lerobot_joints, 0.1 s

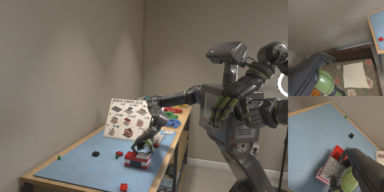R joints 69 41 -91 125 40 -99 110, 403 -150 880, -9 4 -99, 89 -45 -10, 32, tips 16 15 107, 16 80 107, 7 45 64, -10 42 58, -22 41 52. L joints 59 118 -19 123 115 -81 20, 277 403 1228, 0 0 -100, -100 0 0, 96, tips 15 12 123, 21 -106 124, 4 -106 125, -13 -107 122, -28 -104 102. Torso joints 438. Base. Camera 677 973 1410, -23 -96 -18, -97 23 3
{"right_j1.pos": 68.9, "right_j2.pos": 41.3, "right_j3.pos": -90.6, "right_j4.pos": 125.2, "right_j5.pos": 39.6, "right_j6.pos": -99.1, "right_j7.pos": 109.7, "right_grip.pos": 33, "right_thumb_x.pos": 16.1, "right_thumb_y.pos": 15.3, "right_thumb_z.pos": 107.3, "right_index_x.pos": 15.9, "right_index_y.pos": 79.9, "right_index_z.pos": 106.7, "right_middle_x.pos": 6.6, "right_middle_y.pos": 44.7, "right_middle_z.pos": 64.4, "right_ring_x.pos": -10.3, "right_ring_y.pos": 41.9, "right_ring_z.pos": 57.9, "right_little_x.pos": -21.7, "right_little_y.pos": 41.5, "right_little_z.pos": 52.3, "left_j1.pos": 59.0, "left_j2.pos": 118.5, "left_j3.pos": -19.0, "left_j4.pos": 122.6, "left_j5.pos": 115.3, "left_j6.pos": -80.6, "left_j7.pos": 20.4, "left_grip.pos": 100, "left_thumb_x.pos": 15.0, "left_thumb_y.pos": 12.0, "left_thumb_z.pos": 123.1, "left_index_x.pos": 21.1, "left_index_y.pos": -105.7, "left_index_z.pos": 124.2, "left_middle_x.pos": 4.0, "left_middle_y.pos": -106.2, "left_middle_z.pos": 125.3, "left_ring_x.pos": -12.6, "left_ring_y.pos": -106.9, "left_ring_z.pos": 121.5, "left_little_x.pos": -28.2, "left_little_y.pos": -104.4, "left_little_z.pos": 102.2, "t1.pos": 438.0, "forward.pos": 0.0, "left.pos": 0.0, "turn_left.pos": 0.0}

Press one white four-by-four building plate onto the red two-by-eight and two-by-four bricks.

{"right_j1.pos": 69.6, "right_j2.pos": 41.5, "right_j3.pos": -89.6, "right_j4.pos": 125.6, "right_j5.pos": 41.1, "right_j6.pos": -99.7, "right_j7.pos": 109.2, "right_grip.pos": 38, "right_thumb_x.pos": 15.1, "right_thumb_y.pos": 11.3, "right_thumb_z.pos": 111.3, "right_index_x.pos": 15.1, "right_index_y.pos": 82.7, "right_index_z.pos": 111.4, "right_middle_x.pos": 6.6, "right_middle_y.pos": 43.7, "right_middle_z.pos": 68.4, "right_ring_x.pos": -10.3, "right_ring_y.pos": 41.9, "right_ring_z.pos": 59.9, "right_little_x.pos": -21.7, "right_little_y.pos": 40.5, "right_little_z.pos": 54.3, "left_j1.pos": 59.0, "left_j2.pos": 118.5, "left_j3.pos": -19.0, "left_j4.pos": 122.6, "left_j5.pos": 115.2, "left_j6.pos": -80.5, "left_j7.pos": 20.4, "left_grip.pos": 100, "left_thumb_x.pos": 15.0, "left_thumb_y.pos": 12.0, "left_thumb_z.pos": 123.1, "left_index_x.pos": 21.1, "left_index_y.pos": -105.7, "left_index_z.pos": 124.2, "left_middle_x.pos": 4.0, "left_middle_y.pos": -106.2, "left_middle_z.pos": 125.3, "left_ring_x.pos": -12.6, "left_ring_y.pos": -106.9, "left_ring_z.pos": 121.5, "left_little_x.pos": -28.2, "left_little_y.pos": -104.4, "left_little_z.pos": 102.2, "t1.pos": 438.2, "forward.pos": -0.2, "left.pos": 0.1, "turn_left.pos": 0.0}
